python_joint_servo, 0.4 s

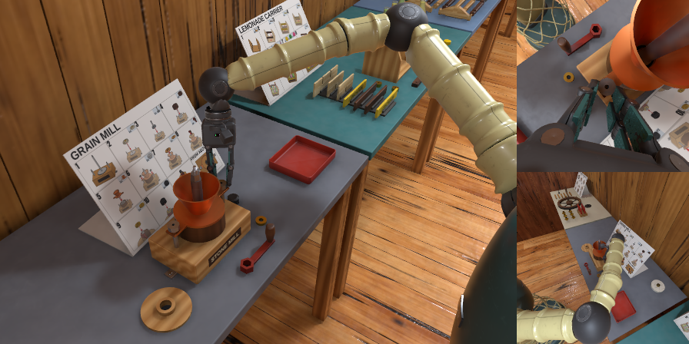R joints 123 42 53 92 -48 -73 -77, 781 -213 146, -12 29 -95, 93 35 -1, 25. Torso joints 557. Base. Camera 398 615 903, 25 -73 -63, -95 -33 0
arm.servo_j([2.147, 0.740, 0.931, 1.602, -0.831, -1.273, -1.335])
arm.gripper.move(0.025)
torso.move(0.557)
base.move(0.000, 0.000, 0.000)

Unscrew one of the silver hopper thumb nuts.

arm.servo_j([2.070, 0.676, 1.008, 1.496, -0.853, -1.465, -1.846])
arm.gripper.move(0.000)
torso.move(0.556)
base.move(0.000, 0.000, -0.001)
